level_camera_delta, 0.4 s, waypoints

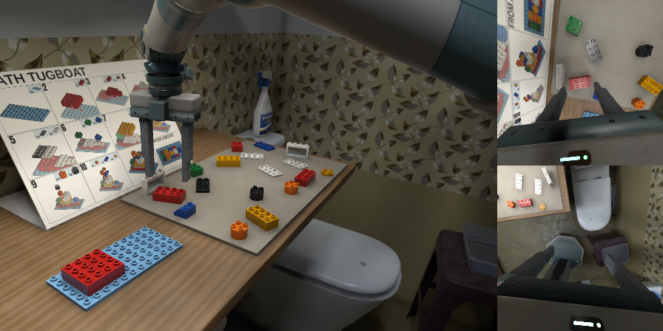R 471 63 956, 0 100 0, 73 0 68, 128. L -153 312 710, 0 100 -1, 98 0 -19, 68. Camera 385, 2 38 93, 100 -5 0

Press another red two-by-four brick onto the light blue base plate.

R500500500500500500500 L500505502500500500500
